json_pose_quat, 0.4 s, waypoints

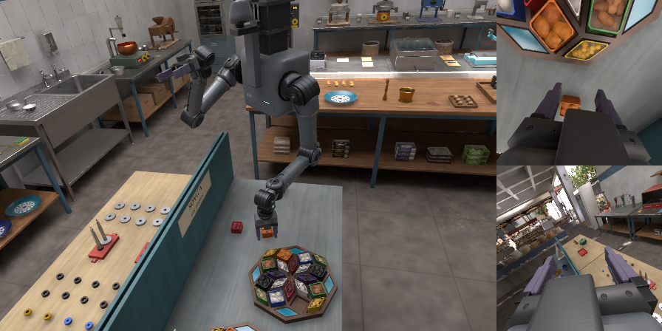R 502 -1 775, 95 30 -8, 27 -93 -26, 94. L 337 325 75, 0 0 -100, 87 -49 0, 65. Base. Camera 954 1166 1143, -46 -70 -55, -80 59 -8
{"right": {"position": [0.502, -0.001, 0.775], "rotation": [0.192, -0.734, -0.015, -0.651], "gripper": 0.094}, "left": {"position": [0.337, 0.325, 0.075], "rotation": [0.000, -0.863, -0.504, -0.003], "gripper": 0.065}, "base": [0.000, 0.000, 0.000]}

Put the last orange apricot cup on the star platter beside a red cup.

{"left": {"position": [0.287, 0.260, 0.064], "rotation": [-0.001, -0.868, -0.496, 0.000]}}
